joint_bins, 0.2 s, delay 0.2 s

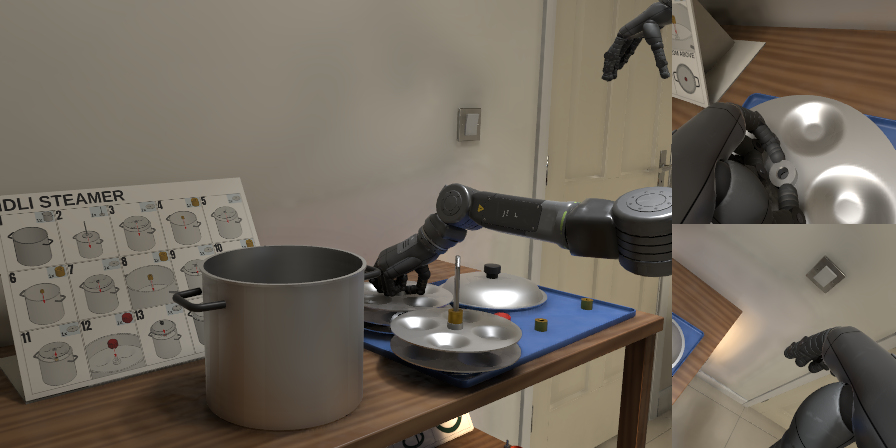R joints 116 4 -61 81 72 -115 70, 437 42 459, 0 0 -100, 100 0 0, 96, tips 15 -12 123, 21 106 124, 4 106 125, -13 107 122, -28 104 102. L joints 50 59 -43 68 51 -53 57, 595 538 53, 24 -24 -94, -71 -71 0, 10, tips 17 -29 106, 19 -65 108, 6 -44 68, -10 -40 61, -21 -39 55. Torso joints 317. Base. Camera -234 1372 403, 76 -63 -18, -64 -77 0

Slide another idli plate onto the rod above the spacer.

127 128 128 129 128 128 128 255 128 128 128 128 128 128 128 128 128 128 128 128 128 128 128 143 136 128 135 139 112 118 0 128 126 127 128 130 127 128 128 126 128 127 127 128 127 127 130 128 128 128
